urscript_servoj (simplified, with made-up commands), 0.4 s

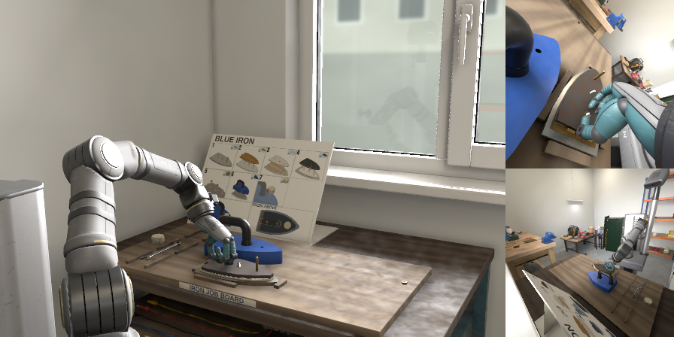R joints -46 39 -46 85 -6 81 115, 481 3 36, 0 0 -100, -34 -94 -1, 8, tips 14 24 90, 15 54 91, 5 37 62. Torso joints 422. Base. Camera -578 -574 498, 89 42 -19, 42 -91 -1
servoj([-0.8015, 0.6800, -0.8077, 1.4875, -0.1108, 1.4198, 2.0062])
rq_move(228)
set_thumb([0.014, 0.024, 0.090])
set_index([0.015, 0.054, 0.091])
set_middle([0.005, 0.037, 0.062])
set_torso([0.422])
set_base([0.000, 0.000, 0.0000])

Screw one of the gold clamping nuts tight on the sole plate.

servoj([-0.9581, 0.2406, -0.8140, 2.0149, -0.5967, 0.6966, 1.4414])
rq_move(226)
set_index([0.015, 0.054, 0.092])
set_middle([0.005, 0.037, 0.063])
set_base([0.000, 0.000, -0.0004])
